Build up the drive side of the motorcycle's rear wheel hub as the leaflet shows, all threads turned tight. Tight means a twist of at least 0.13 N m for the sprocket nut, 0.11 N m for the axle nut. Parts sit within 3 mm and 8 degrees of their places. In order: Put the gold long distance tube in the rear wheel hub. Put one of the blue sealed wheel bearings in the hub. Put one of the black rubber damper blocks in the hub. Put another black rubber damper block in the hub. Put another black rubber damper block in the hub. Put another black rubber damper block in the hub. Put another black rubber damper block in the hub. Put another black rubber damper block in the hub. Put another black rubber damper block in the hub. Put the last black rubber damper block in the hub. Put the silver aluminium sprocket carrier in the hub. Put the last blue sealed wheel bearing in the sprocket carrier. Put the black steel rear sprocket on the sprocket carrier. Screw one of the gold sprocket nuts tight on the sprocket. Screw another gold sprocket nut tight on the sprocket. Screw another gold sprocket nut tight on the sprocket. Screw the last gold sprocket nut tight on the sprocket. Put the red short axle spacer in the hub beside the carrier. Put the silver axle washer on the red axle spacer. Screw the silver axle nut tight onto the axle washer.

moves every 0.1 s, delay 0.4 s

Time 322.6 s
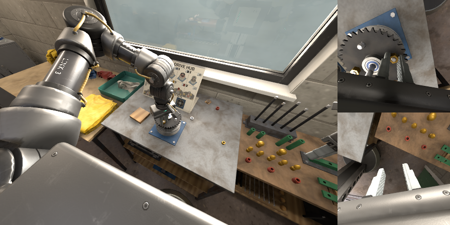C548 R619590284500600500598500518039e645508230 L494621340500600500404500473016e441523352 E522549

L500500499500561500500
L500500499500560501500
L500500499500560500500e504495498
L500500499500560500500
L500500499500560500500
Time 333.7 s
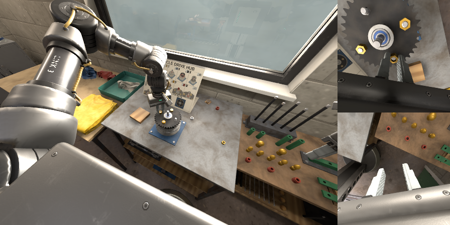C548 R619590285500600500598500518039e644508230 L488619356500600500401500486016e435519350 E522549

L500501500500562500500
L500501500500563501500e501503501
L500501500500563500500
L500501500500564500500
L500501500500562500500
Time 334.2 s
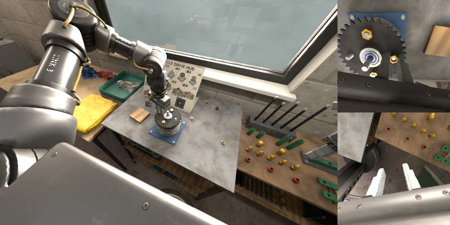C548 R619591285500600500598500518039e644508230 L488619356500600500448500585016e436518350 E522549

L499501500500563500500e499504501
L499501500500563500500
L500501500500563501500
L500501500500562501500
L500501500500559500500
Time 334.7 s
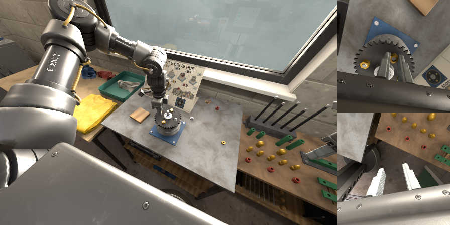C548 R619590285500600500598500518039e644508230 L488619356500600500540500592016e435519350 E522549

L500501500500540500500
L499501500500520500510
L499501500500506500506
hold
hold
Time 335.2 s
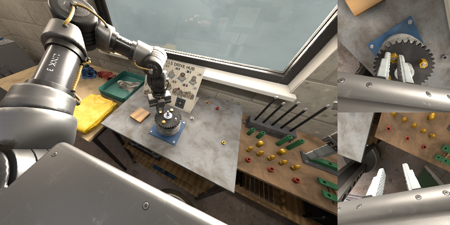C548 R619590285500600500598500518039e644508230 L488619356500600500600500509016e436518350 E522549

L500500500500496500500
L500500500500476500500e501500500
L500500500500453500500
L500500500500439500500
L500500500500437500500
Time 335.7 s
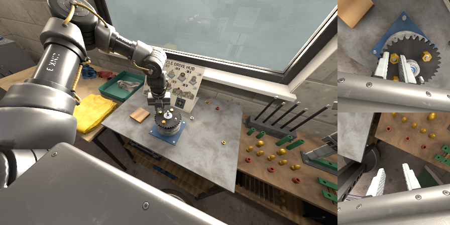C548 R619590284500600500598500518039e644508230 L488620356500600500600500504022e436518350 E522549

L500500500500437500500e497506502
L500500499500437500500
L500500499500436500500
L500499500500435500500
L500500500500435500500e497506502
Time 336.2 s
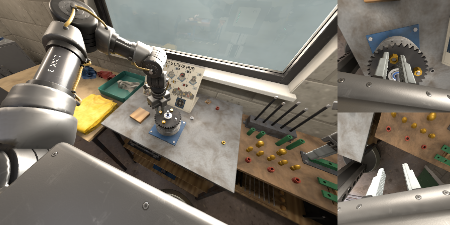C548 R619590284500600500598500518039e644508230 L488620356500600500564500577022e435520351 E522549

L500500500500437500500
L500500500501436500500
L500500500501436500500e499505501
L500500500500436500500
L500500500500436500500
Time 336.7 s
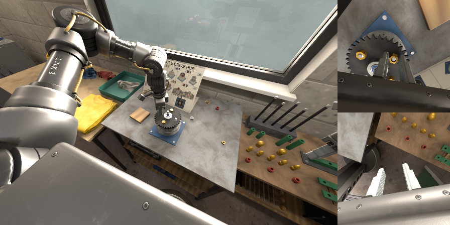C548 R619590284500600500598500518039e644508230 L488620356500600500462500592022e434524352 E522549

L500500500500436500500
L500500500500436500500
L500500500500436500500e502496499
L500500500500437500500
L500499499500437500500e501496499
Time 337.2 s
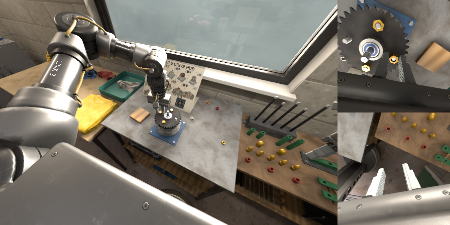C548 R619590284500600500598500518039e644508230 L488620356500600500401500510022e432527352 E522549

L500500499500436500500
L499500500500436500500e499504501
L499501500500436500500e502496499
L500500500500436500500
L500499500500440500500
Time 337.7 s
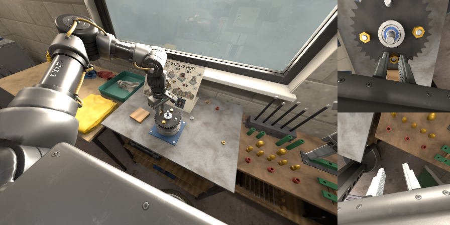C548 R619590285500600500598500518039e644508230 L488620356500600500445500417022e432527352 E522549

L500499499500458500500
L500500500500479500478
L500500500500494500500
hold
L500500500
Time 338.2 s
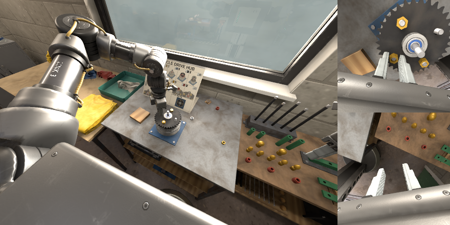C548 R619590285500600500598500518039e644508230 L488620356500600500549500413022e432528353 E522549

hold
hold
L500500500500524500500e502494499
L500500500500548500500
L500500500500563500500
L500500500500563500500e503492498
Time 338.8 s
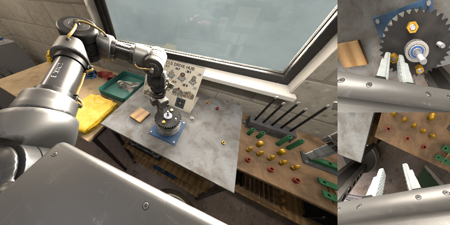C548 R619590285500600500598500518039e644508230 L488620356500600500553500415016e432529353 E522549

L500500500500564500500
L500500500500564500500
L500500500500564500500e503493498
L500500500500563500500
L500500500500563500500
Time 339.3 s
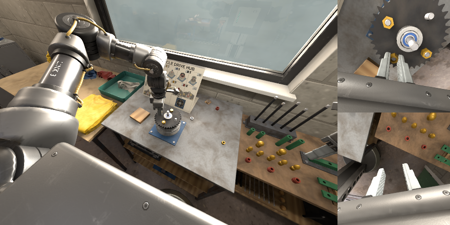C548 R619591284500600500598500518039e644508230 L488620356500600500473500404016e433525352 E522549

L500500500500564500500e503492498
L500500500500565500500
L500500500500564500500
L499500500500564500500e503492497
L499500500500564500500e501497499
